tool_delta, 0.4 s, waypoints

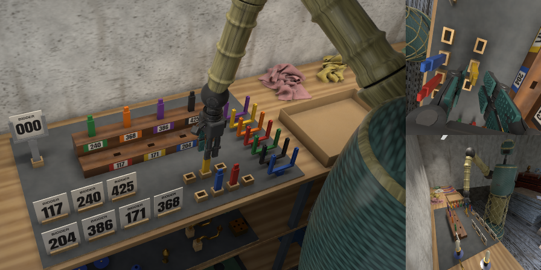R 95 980 1043, 0 100 1, -46 -1 89, 32. Base. Camera 1121, 5 66 75, 100 -8 0

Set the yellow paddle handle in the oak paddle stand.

R500500532 B500500500
